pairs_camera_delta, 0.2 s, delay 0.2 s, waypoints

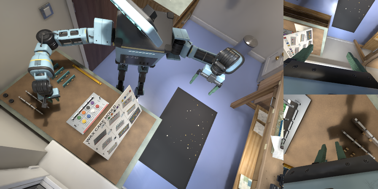R -583 38 1019, -17 40 90, -93 22 -28, 30. L 331 -41 851, -33 62 71, 84 53 -7, 110. Base. Camera 1974, 18 -39 -90

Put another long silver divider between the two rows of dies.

R: position x=-91 y=-17 z=-8 rotation rx=+4.7 ry=-10.6 rz=-24.8 | L: position x=+0 y=+0 z=+0 rotation rx=-0.4 ry=-0.1 rz=-0.1 | base forward=+0 left=+0 turn_left=+0.0
